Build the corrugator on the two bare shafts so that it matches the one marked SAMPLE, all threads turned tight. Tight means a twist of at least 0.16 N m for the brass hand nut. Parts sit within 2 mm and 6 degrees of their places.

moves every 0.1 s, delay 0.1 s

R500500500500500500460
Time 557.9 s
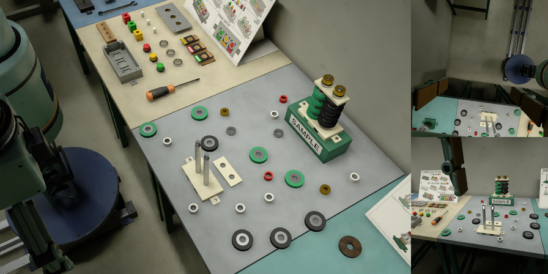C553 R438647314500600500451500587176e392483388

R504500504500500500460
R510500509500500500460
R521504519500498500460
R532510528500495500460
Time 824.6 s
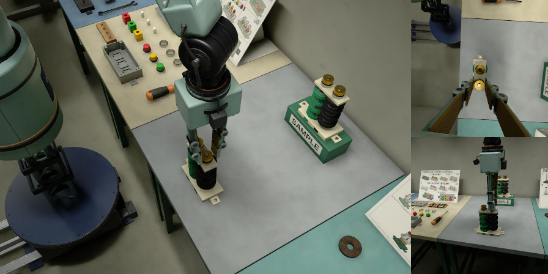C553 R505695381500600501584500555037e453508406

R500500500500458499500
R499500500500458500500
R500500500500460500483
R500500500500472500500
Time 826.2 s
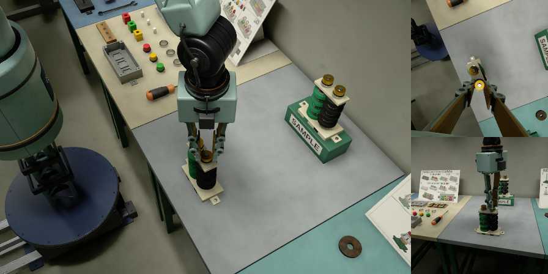C553 R505695381500600500599500485028e452507406

R501500500500513500500
hold
hold
R500500500500500500500
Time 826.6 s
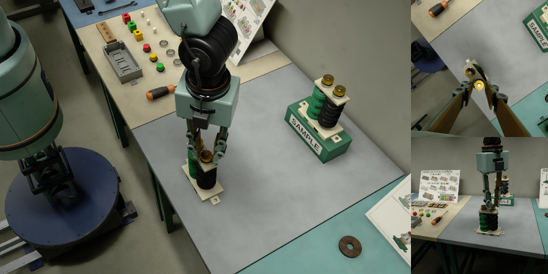C553 R506695381500600500596500473038e453508406

hold
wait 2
R500500500500483500500
R500500500500466500500
R500500500500458500500
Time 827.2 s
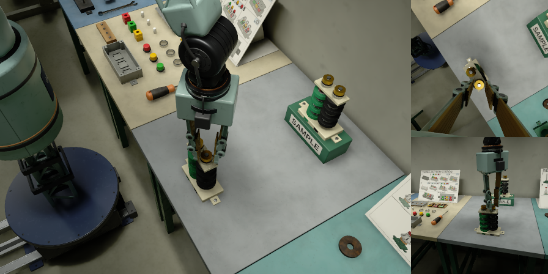C553 R506695381500600500600500496037e453508406

R500500500500458500500
R500500500500458500500
R500500500500460500483
R500500500500473500500
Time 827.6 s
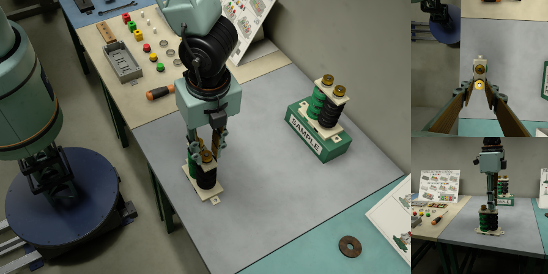C553 R506695381500600500585500553037e453508406

R500500500500490500500
R500500501500513500500
R500500500500532500500
R500500500500541500500
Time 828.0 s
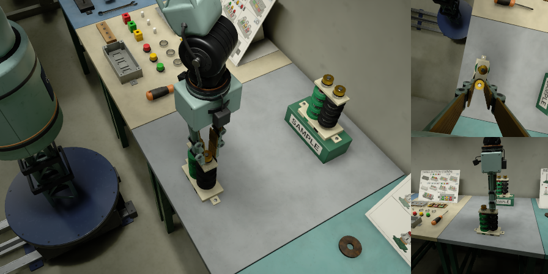C553 R505695381500600500590500543029e453508406

R500500500500543500500
R500500501500542500500
R500500501500540500510
R501500501500527500508
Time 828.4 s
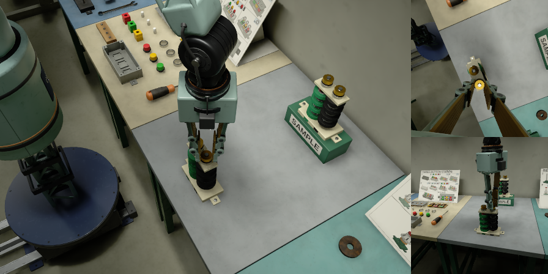C553 R505695381500600500599500484029e453508406

R501500501500513500500
R500500500
hold
hold
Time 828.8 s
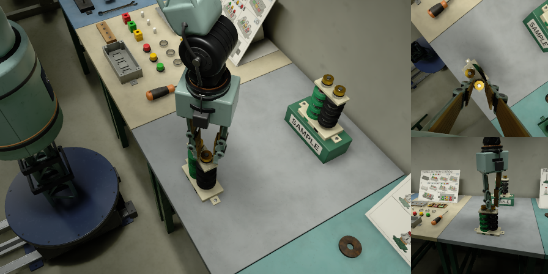C553 R505695382500600500596500473037e453508406

hold
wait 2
R500500500500485500500
R500500500500471500500
R500500500501463500500
